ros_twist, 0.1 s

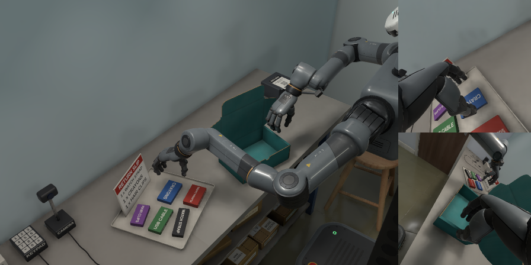R 401 80 131, 0 -1 -100, 29 96 -1, 31, tips 17 23 124, 26 70 124, 6 71 125, -15 72 121. L 611 496 101, 0 -1 -100, -97 -24 0, 68, tips 17 -4 123, 27 -89 125, 6 -89 125, -16 -90 121. Camera -162 1241 1165, 50 -58 -64, -78 -62 -4

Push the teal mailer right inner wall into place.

right_twist: {linear: {x: 0.003, y: 0.004, z: -0.026}, angular: {x: 0.00, y: 0.00, z: 0.00}}
right_gripper: {position: 0.032}
right_thumb: {thumb_x: 0.000, thumb_y: 0.000, thumb_z: 0.000}
right_index: {index_x: 0.000, index_y: 0.000, index_z: 0.000}
right_middle: {middle_x: 0.000, middle_y: 0.000, middle_z: 0.000}
right_ring: {ring_x: 0.000, ring_y: 0.000, ring_z: 0.000}
left_twist: {linear: {x: 0.003, y: 0.031, z: -0.030}, angular: {x: 0.00, y: 0.00, z: 0.00}}
left_gripper: {position: 0.068}
left_thumb: {thumb_x: 0.000, thumb_y: 0.000, thumb_z: 0.000}
left_index: {index_x: 0.000, index_y: 0.000, index_z: 0.000}
left_middle: {middle_x: 0.000, middle_y: 0.000, middle_z: 0.000}
left_ring: {ring_x: 0.000, ring_y: 0.000, ring_z: 0.000}
